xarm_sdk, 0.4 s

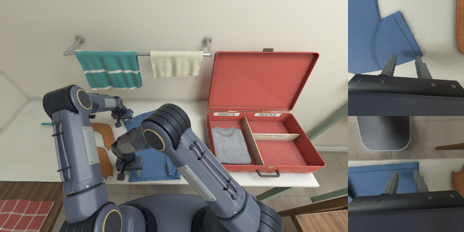R 289 199 39, -16 -2 -99, -5 100 -1, 34. L 624 298 42, 27 -3 -96, 2 100 -2, 42. Base. Head 0 50. Camera 51 2 776, 64 0 -77, 0 -100 0
right.set_servo_cartesian([289.5, 199.4, 38.6, -179.3, -9.5, -177.0])
right.set_gripper_position(265)
left.set_servo_cartesian([624.1, 297.9, 42.4, -178.7, 15.5, 179.2])
left.set_gripper_position(326)
base.move(0.0, 0.0, 0.0)
head.move(0.0, 50.1)

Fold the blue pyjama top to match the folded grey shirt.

right.set_servo_cartesian([286.9, 205.9, 32.4, -180.7, -9.9, -176.7])
left.set_servo_cartesian([626.0, 308.3, 33.6, -178.6, 15.4, 183.1])
left.set_gripper_position(303)
base.move(0.2, 0.0, 0.0)
head.move(-0.2, 50.0)
